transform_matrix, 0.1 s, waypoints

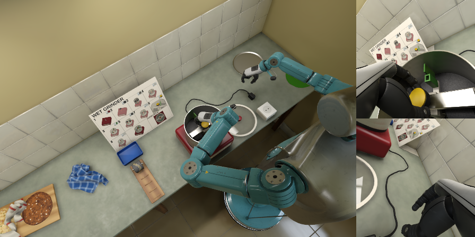R 550 -233 137, 0 0 -100, 71 70 0, 20, tips 15 23 124, 15 71 126, 6 43 75. L 450 181 226, 0 0 -100, -87 -50 0, 34, tips 15 -21 124, 21 -70 125, 4 -70 125. Base. Camera 89 521 1289, 40 -21 -89, -57 -82 -7
right matrix: -0.705 0.710 0.002 0.550 0.710 0.705 0.001 -0.233 -0.001 0.002 -1.000 0.137; gripper: 0.020; thumb: 0.015 0.023 0.124; index: 0.015 0.071 0.126; middle: 0.006 0.043 0.075
left matrix: 0.499 -0.866 0.002 0.450 -0.866 -0.499 -0.002 0.181 0.003 -0.001 -1.000 0.226; gripper: 0.034; thumb: 0.015 -0.021 0.124; index: 0.021 -0.070 0.125; middle: 0.004 -0.070 0.125
base: 0.000 0.000 0.000

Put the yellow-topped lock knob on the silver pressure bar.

right gripper: 0.019; index: 0.015 0.072 0.126; middle: 0.007 0.044 0.075
left matrix: 0.406 -0.914 0.002 0.450 -0.914 -0.406 -0.002 0.182 0.003 -0.001 -1.000 0.226; gripper: 0.020; thumb: 0.018 -0.044 0.118; index: 0.020 -0.054 0.121; middle: 0.005 -0.063 0.123
base: 0.000 0.001 0.000
